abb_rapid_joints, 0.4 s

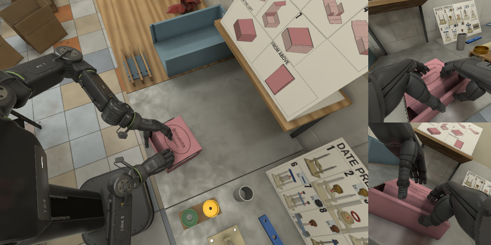R joints 18 26 -64 121 -23 -63 76, 435 23 883, 38 33 -86, 90 6 42, 47, tips 13 9 105, 17 68 105, 4 69 105, -10 69 102, -23 71 91. L joints 40 52 -69 129 20 -55 90, 437 71 914, 4 -50 -86, -100 1 -6, 81, tips 12 9 104, 18 -87 105, 4 -88 105, -10 -88 102, -24 -86 87. Torso joints 758. Base. Camera 464 -192 1641, 12 38 -92, 94 -34 -2
T_ROB_R: MoveAbsJ [18.4,26.3,-63.9,120.5,-22.8,-62.8,75.9], vmax, fine, tool0;
T_ROB_R: g_MoveTo 46.5;
T_ROB_R: Set_thumb [12.7,9.3,104.6];
T_ROB_R: Set_index [17.5,68.3,105.2];
T_ROB_R: Set_middle [3.6,68.5,105.3];
T_ROB_R: Set_ring [-10.4,69.5,102.3];
T_ROB_R: Set_little [-22.6,70.6,91.3];
T_ROB_L: MoveAbsJ [39.5,52.4,-69.0,128.9,19.9,-54.8,90.1], vmax, fine, tool0;
T_ROB_L: g_MoveTo 80.6;
T_ROB_L: Set_thumb [12.4,8.8,103.6];
T_ROB_L: Set_index [18.0,-87.2,104.8];
T_ROB_L: Set_middle [3.7,-87.8,105.2];
T_ROB_L: Set_ring [-10.1,-87.9,102.2];
T_ROB_L: Set_little [-23.8,-86.0,86.8];
Set_torso [758.1];
Set_base [0.0,0.0,0.0];

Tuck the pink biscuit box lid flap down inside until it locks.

T_ROB_R: MoveAbsJ [18.4,26.3,-63.9,120.4,-22.8,-62.7,76.0], vmax, fine, tool0;
T_ROB_R: g_MoveTo 43.7;
T_ROB_R: Set_thumb [12.5,12.3,105.4];
T_ROB_R: Set_index [17.5,67.4,105.2];
T_ROB_R: Set_ring [-10.4,66.5,102.3];
T_ROB_R: Set_little [-22.6,68.6,91.3];
T_ROB_L: MoveAbsJ [48.4,48.9,-68.3,113.6,37.2,-49.1,78.4], vmax, fine, tool0;
T_ROB_L: Set_thumb [12.5,9.7,103.5];
T_ROB_L: Set_index [17.9,-89.2,104.3];
T_ROB_L: Set_middle [3.7,-90.1,105.0];
T_ROB_L: Set_ring [-10.0,-90.2,102.1];
T_ROB_L: Set_little [-23.8,-88.4,86.1];
Set_base [0.1,0.1,0.0];
